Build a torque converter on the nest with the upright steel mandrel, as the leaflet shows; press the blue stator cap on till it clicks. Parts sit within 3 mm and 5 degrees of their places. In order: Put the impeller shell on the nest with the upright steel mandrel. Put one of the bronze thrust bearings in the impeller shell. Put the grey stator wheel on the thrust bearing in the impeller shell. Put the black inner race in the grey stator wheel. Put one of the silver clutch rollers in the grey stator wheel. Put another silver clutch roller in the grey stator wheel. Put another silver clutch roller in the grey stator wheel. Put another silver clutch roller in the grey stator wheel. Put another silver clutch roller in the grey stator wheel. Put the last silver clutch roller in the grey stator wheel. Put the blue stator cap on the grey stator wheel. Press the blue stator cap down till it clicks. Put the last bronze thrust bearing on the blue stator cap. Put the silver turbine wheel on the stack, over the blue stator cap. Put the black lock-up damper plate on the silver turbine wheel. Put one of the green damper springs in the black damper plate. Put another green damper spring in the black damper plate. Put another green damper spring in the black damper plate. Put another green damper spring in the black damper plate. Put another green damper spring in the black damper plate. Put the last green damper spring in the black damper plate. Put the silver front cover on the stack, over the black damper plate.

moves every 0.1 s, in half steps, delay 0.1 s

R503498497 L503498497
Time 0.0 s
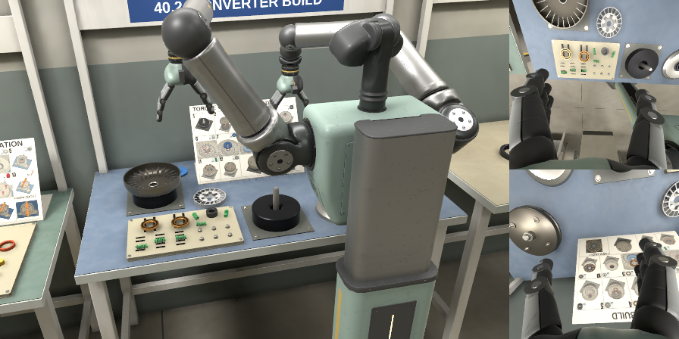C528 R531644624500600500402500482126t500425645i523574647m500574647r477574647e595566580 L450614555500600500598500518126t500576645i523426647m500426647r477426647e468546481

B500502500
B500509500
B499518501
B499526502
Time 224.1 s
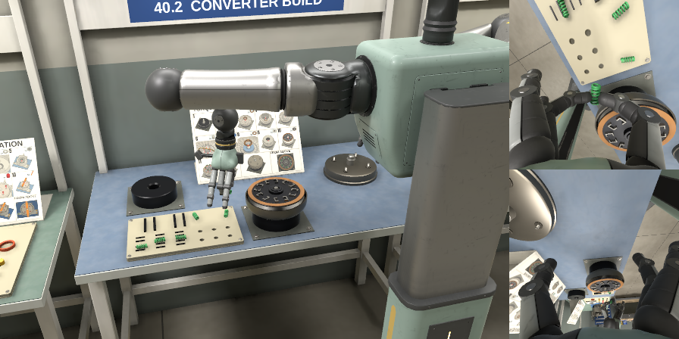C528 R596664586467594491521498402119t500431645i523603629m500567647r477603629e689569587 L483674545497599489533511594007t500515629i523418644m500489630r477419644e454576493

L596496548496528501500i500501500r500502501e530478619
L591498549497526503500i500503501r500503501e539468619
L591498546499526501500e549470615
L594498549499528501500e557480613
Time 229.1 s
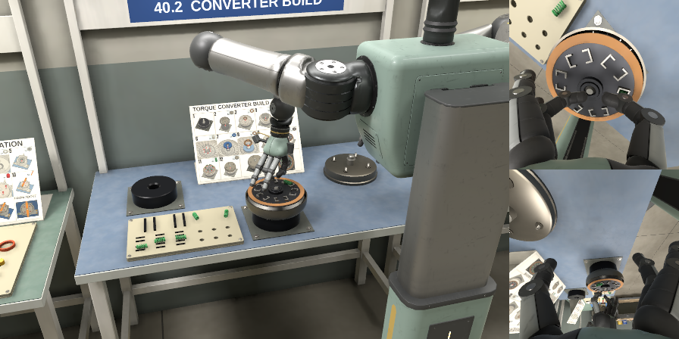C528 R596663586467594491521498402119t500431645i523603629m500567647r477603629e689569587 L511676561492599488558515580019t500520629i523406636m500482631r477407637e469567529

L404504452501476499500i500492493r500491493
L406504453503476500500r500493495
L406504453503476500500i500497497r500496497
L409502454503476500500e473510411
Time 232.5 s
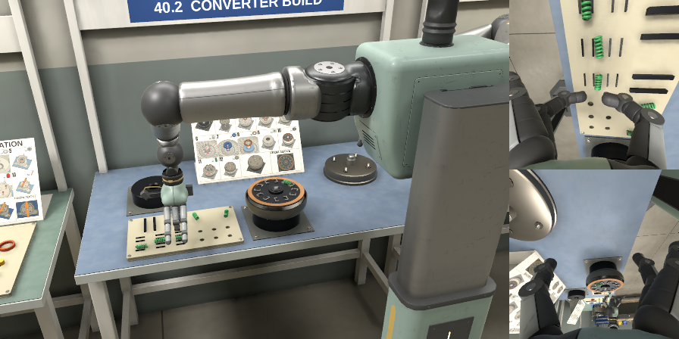C528 R596664586467594491521498402119t500431645i523603629m500567647r477603629e689570587 L441695528501600493488507599020t500520629i523397629m500482631r477398630e454581474

L507544505e501514531
L506540503e502518526
L504530499e501514518
L504518499
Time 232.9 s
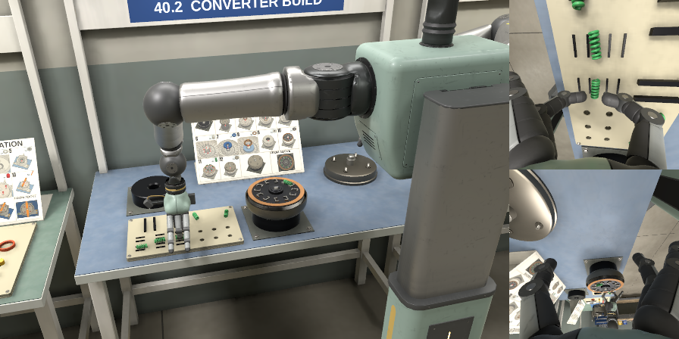C528 R596664587467594491521498402119t500431645i523603629m500567647r477603629e689570587 L442704529501600492488508599020t500520629i523397629m500482631r477398630e453583480

L503508497
hold
hold
hold
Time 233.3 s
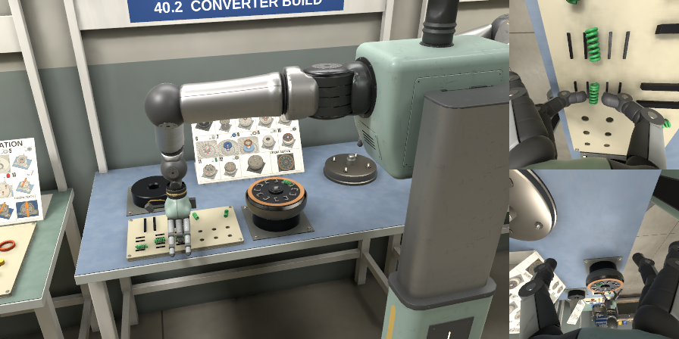C528 R596663586467594491521498402119t500431645i523603629m500567647r477603629e689570587 L442707530501600493488507599019t500519629i523397629m500482631r477398630e453584481

Lt500499500m500502500
Lt500496500m500505500
hold
Lt500496501m500505500
L501498499t500497501m500505500
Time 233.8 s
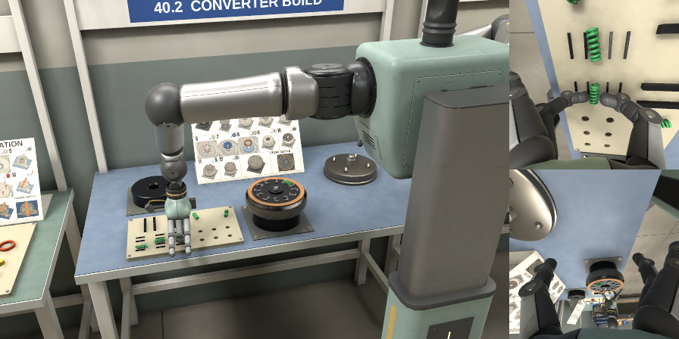C528 R596664586467594491521498402119t500431645i523603629m500567647r477603629e689570587 L442707529501600493488507599012t500516628i523397629m500486631r477398630e453584481

Lt500497501m500505500
Lt500501500m500501500
Lt500500499i500501501m500503498r500501500
L501496499t500499498i500503503m500505496r500503503
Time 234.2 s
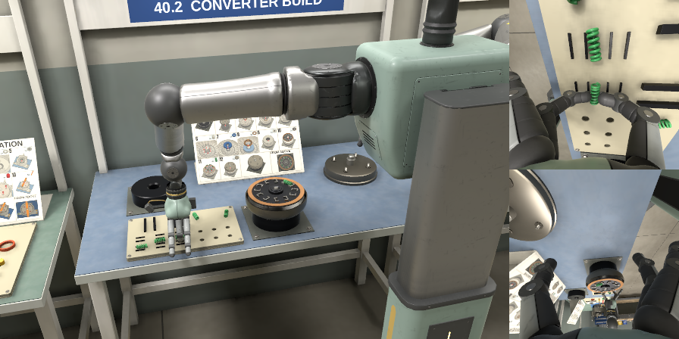C528 R596664586467594491521498402119t500431645i523603629m500567647r477603629e689570587 L442707529501600493488507599008t500515629i523397629m500489631r477398630e453584481

L503484500i500505504m500504497r500505504
L503464500t500496499i500506505m500505498r500506505
L501438499500498500500t500496498i500506504m500506498r500506505
L504414499t500495498i500506505m500507497r500506505
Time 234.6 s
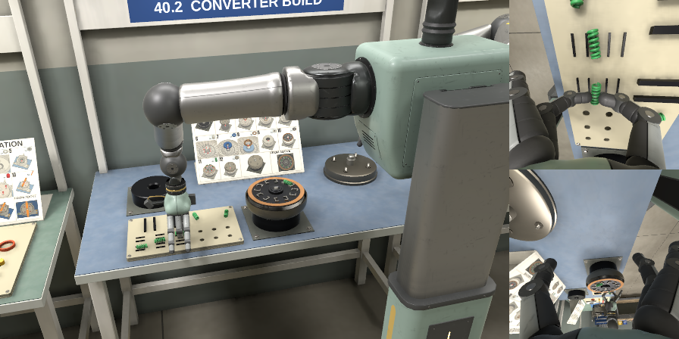C528 R596664587467594491521498402119t500431645i523603629m500567647r477603629e689570587 L442702529501600493488507599008t500515629i523403634m500490630r477403634e453584479

L510400502497498500500t500495497i500507505m500508496r500507505
L517396509496496498500t500494497i500507504r500505503
L537414523494496500500i500505503r500503502
L563432540494498500500i500506503r500504502
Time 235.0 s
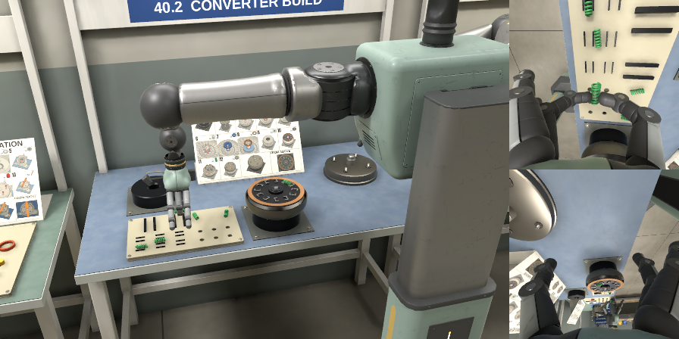C528 R596663586467594491521498402119t500431645i523603629m500567647r477603629e689570587 L445681531502600492485508599007t500515629i523412640m500490631r477411639e454581471

L583462549496498498500i500507504r500506503
L593486554496496498500
L593498554i500506503r500505503
L594498555497498500500r500505503e505490585
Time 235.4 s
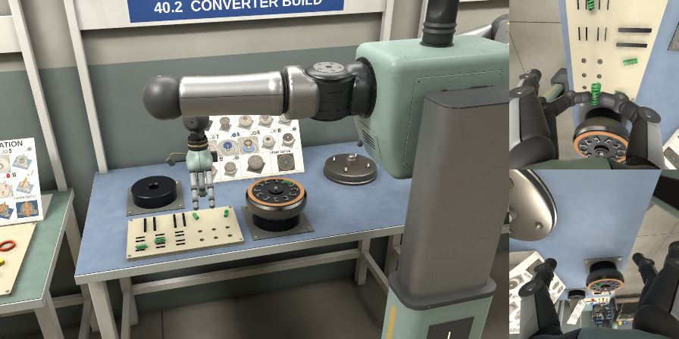C528 R596664587467594491521498402119t500431645i523603629m500567647r477603629e689570587 L465675543502599489483512598007t500515629i523419644m500489631r477417643e453579484

Re496498501 L594498552497498500500e510482591
Re500500500 L597500555499498499500e517478598
L595498556499498499500e523474599
L594496555497498500500e530480600
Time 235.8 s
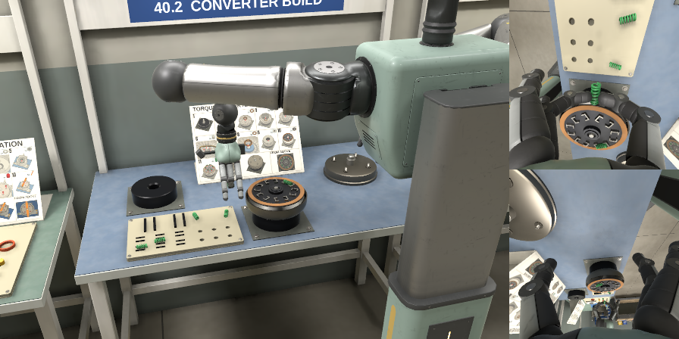C528 R596664586467594491521498402119t500431645i523603629m500567647r477603629e689569587 L483675554503599487482514597007t500515629i523421645m500489631r477420645e455576499

L593498554497496500500e534488596
L593500554e543498594
L593500554499498499500e551488594
L580502546499498499500e552484583
